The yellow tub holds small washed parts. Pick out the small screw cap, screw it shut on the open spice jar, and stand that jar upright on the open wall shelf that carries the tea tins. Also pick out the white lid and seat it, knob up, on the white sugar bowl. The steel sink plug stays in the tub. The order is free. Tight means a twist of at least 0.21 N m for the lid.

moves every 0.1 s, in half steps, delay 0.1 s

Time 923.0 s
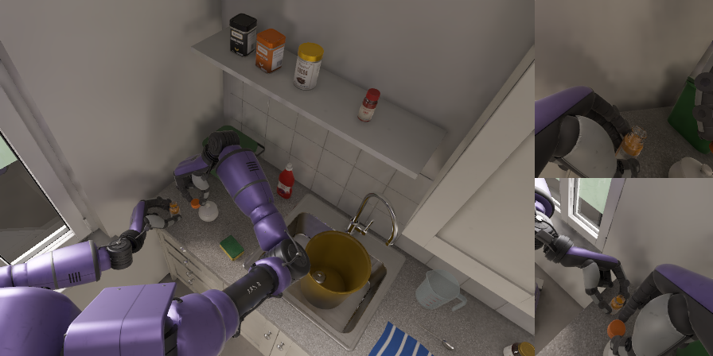C552 R455799452510597478410518539015t522555717i527613719m512579610r482575598l461573589e537736354 L429836458567555550560500420034t526449717i541388719m511388718r482425598l461427589e303765329

R420516524504486510500
R433524517504488507500
R449528513504492507500
R469534508504496504500
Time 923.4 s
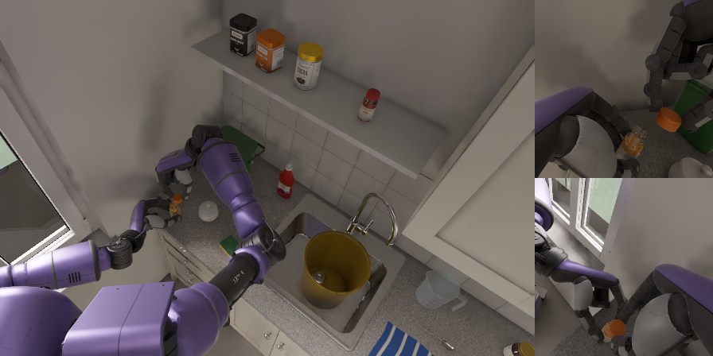C552 R434803459506597478404512526015t522555717i527613719m512579610r482575598l461573589e518739365 L429836458567555550560500420034t526449717i541388719m511388718r482425598l461427589e303765329

R484532504504498504500
R496520498
Re481494512
hold
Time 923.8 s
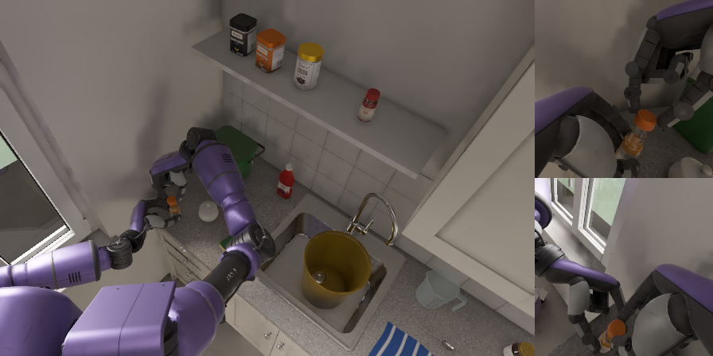C552 R430809460505598478403510523015t522555717i527613719m512579610r482575598l461573589e516740365 L429836458567555550560500420034t526449717i541388719m511388718r482425598l461427589e303765329

Rt501509498i501491498
Rt502505499i501495499
Rt502504499i500497499m500500501r500500501
R501500499m500499502r500499502l501499502
